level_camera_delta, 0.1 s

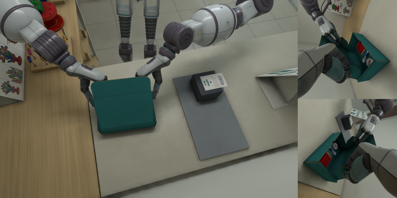R -175 658 273, 9 73 -68, 99 -2 11, 0, tips 22 40 153, 29 59 153, 6 59 153. L 31 657 303, 11 72 -68, 98 2 18, 0, tips 22 -46 152, 29 -64 153, 6 -65 153. Base. Camera 1633, 4 92 40, 100 -4 0

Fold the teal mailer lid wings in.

R499515511484499496500t500512496i500495498m500498499 L498515510483501497500t501489497i500506498m500501500 B500500500
